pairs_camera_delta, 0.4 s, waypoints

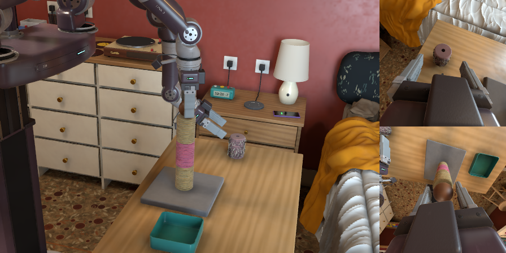R -6 -52 1300, -2 91 42, 12 42 -90, 62. L 114 5 1612, 80 57 20, -6 41 -91, 94. Base. Camera 776, 4 -91 -41

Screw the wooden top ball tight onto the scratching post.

R: position x=-1 y=+1 z=+1 rotation rx=-0.1 ry=-0.1 rz=+0.7 | L: position x=+0 y=+0 z=+0 | base forward=+0 left=+0 turn_left=+0.0
